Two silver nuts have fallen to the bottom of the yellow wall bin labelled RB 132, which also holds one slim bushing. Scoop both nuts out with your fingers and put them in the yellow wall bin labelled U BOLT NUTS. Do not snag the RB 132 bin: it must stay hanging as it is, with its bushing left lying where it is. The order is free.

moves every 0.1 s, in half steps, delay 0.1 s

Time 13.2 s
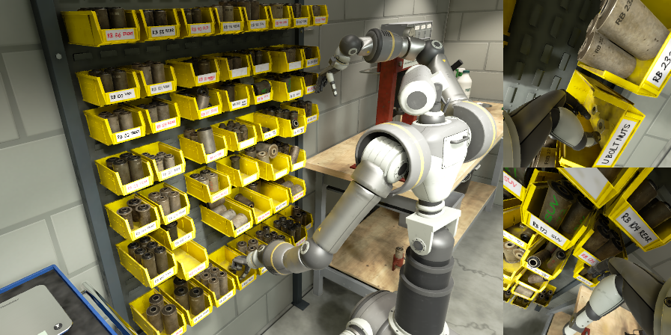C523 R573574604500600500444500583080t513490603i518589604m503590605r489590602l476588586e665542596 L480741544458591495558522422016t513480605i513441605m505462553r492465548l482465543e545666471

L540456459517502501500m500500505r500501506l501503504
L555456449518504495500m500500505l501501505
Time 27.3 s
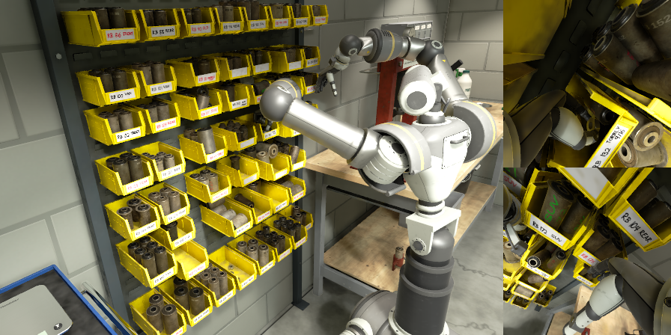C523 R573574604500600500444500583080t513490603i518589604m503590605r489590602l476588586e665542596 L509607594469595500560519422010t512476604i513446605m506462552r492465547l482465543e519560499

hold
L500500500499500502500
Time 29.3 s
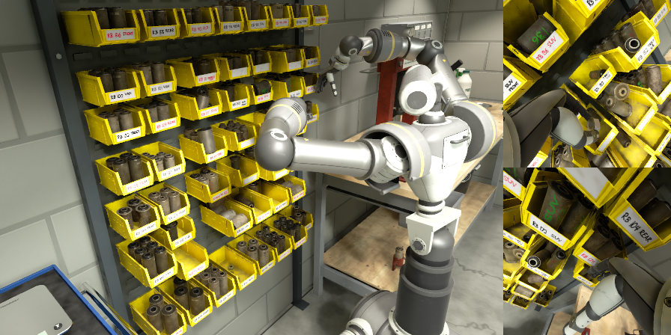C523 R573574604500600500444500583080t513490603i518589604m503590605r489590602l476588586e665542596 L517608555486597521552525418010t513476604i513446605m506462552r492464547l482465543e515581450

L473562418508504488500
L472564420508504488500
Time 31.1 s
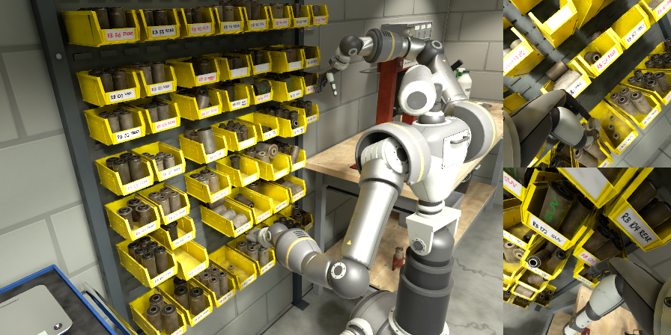C523 R573574604500600500444500583080t513490603i518589604m503590605r489590602l476588586e665542596 L500698523486595527558530424010t513476604i513445605m506462552r492464547l482465543e557651425

L498600514489490504500
L494598522489490504500
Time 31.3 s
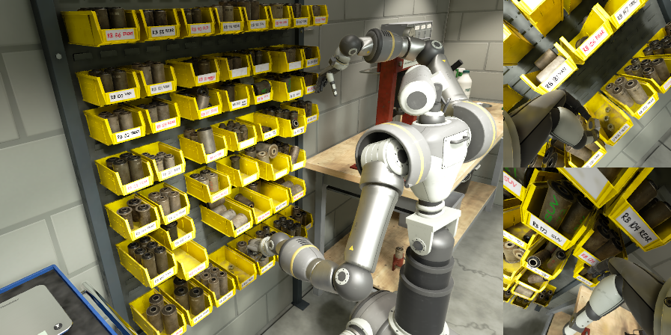C523 R573574604500600500444500583080t513490603i518589604m503590605r489590602l476588586e665542596 L500710524483596523560528425010t513476604i513445605m506462552r492464547l482465543e561659431

L486588533491488505500
L478576547495488506500
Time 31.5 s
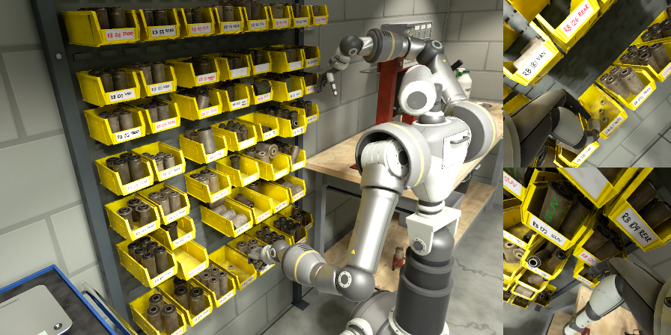C523 R573574604500600500444500583080t513490603i518589604m503590605r489590602l476588586e665542596 L499721526481597518563526427010t513476604i513445605m506462552r492464547l482465543e565665438

L468554558497488507500
L462536566498488508500
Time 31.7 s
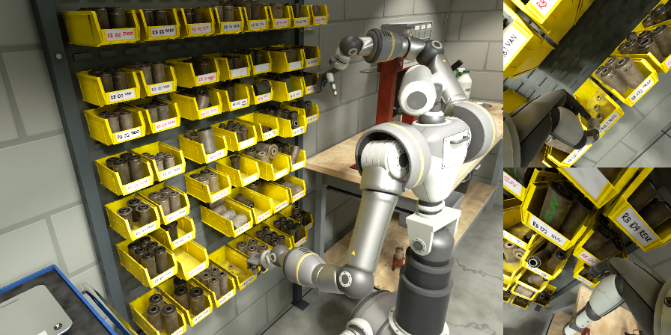C523 R573574604500600500444500583080t513490603i518589604m503590605r489590602l476588586e665542596 L497729531478596515565526429010t513476604i513445605m506462552r492464547l482465543e567671448

L460528565499490506500
L462528555496492503500
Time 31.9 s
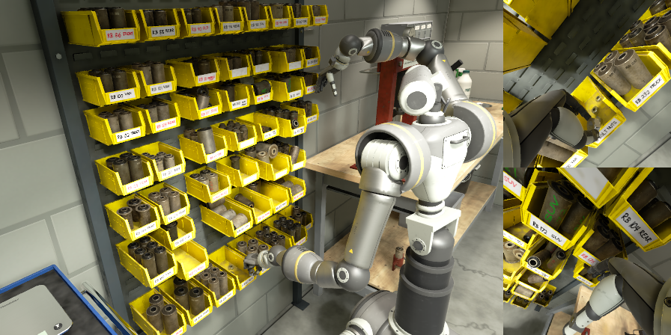C523 R573574604500600500444500583080t513490603i518589604m503590605r489590602l476588586e665542596 L493734539475596514568527432010t513476604i513445605m506462552r492464547l482465543e568675460

L467530542494496499500
L475534530492498494500
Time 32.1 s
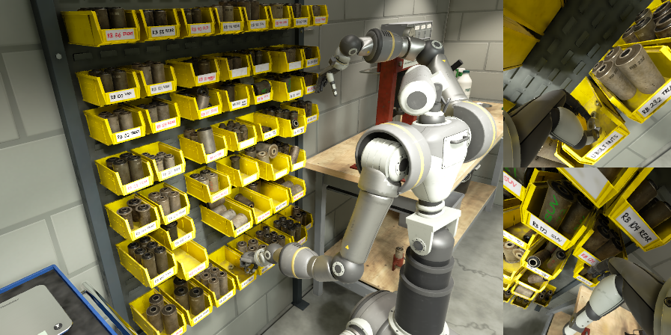C523 R573574604500600500444500583080t513490603i518589604m503590605r489590602l476588586e665542596 L488737545473596512569527434010t513476604i513445605m506462552r492464547l482465543e566676470

L481532517491498491500
L486526511491500491500
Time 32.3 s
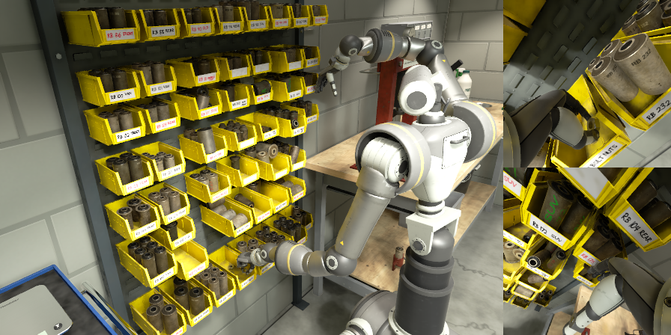C523 R573574604500600500444500583080t513490603i518589604m503590605r489590602l476588586e665542596 L485741548475597509571524433010t513476604i513445605m506462552r492464547l482465543e563675476

L493522505493500492500
L498518504493500492500
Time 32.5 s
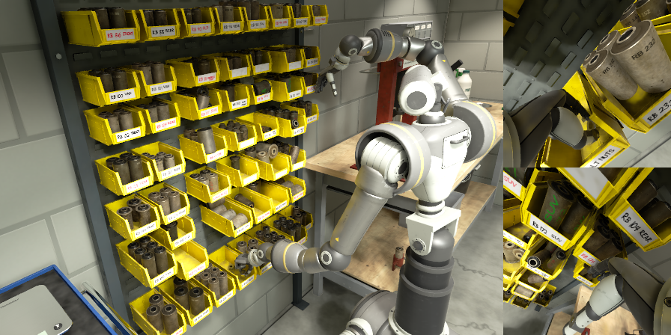C523 R573574604500600500444500583080t513490603i518589604m503590605r489590602l476588586e665542596 L484744549479598505571519433010t513476604i513445605m506462552r492464547l482465543e559674480

L500510500
hold
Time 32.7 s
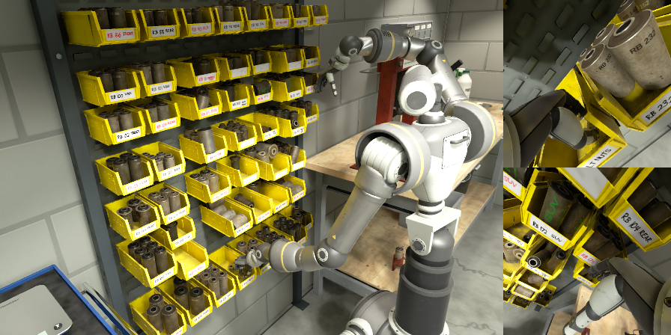C523 R573574604500600500444500583080t513490603i518589604m503590605r489590602l476588586e665542596 L484746550482598502572515432010t513476604i513445605m506462552r492464547l482465543e558673482

hold
hold
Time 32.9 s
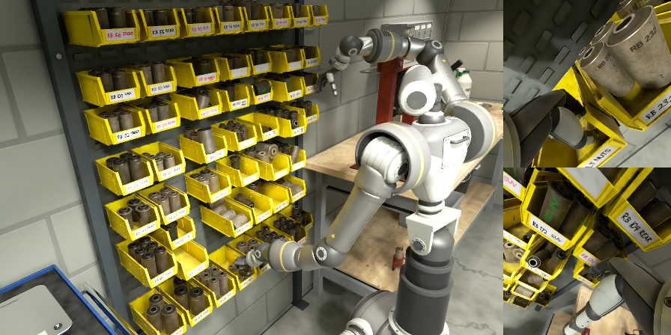C523 R573574604500600500444500583080t513490603i518589604m503590605r489590602l476588586e665542596 L484746550482598502572514432010t513476604i513445605m506462552r492464547l482465543e557673482

L500504500t501491498i501509498
L500506500t500497499i500503499
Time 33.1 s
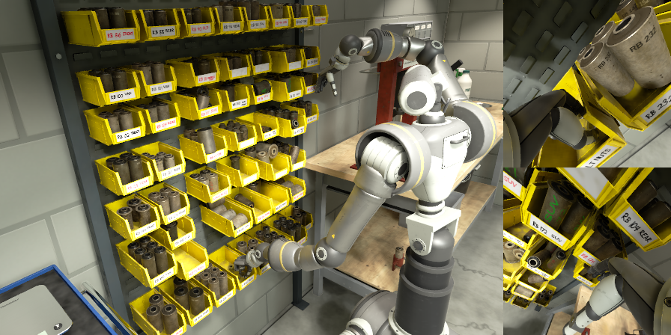C523 R573574604500600500444500583080t513490603i518589604m503590605r489590602l476588586e665542596 L484746550482598502572515432010t513476604i513445605m506462552r492464547l482465543e557673482

Lt500501500i500499500
hold
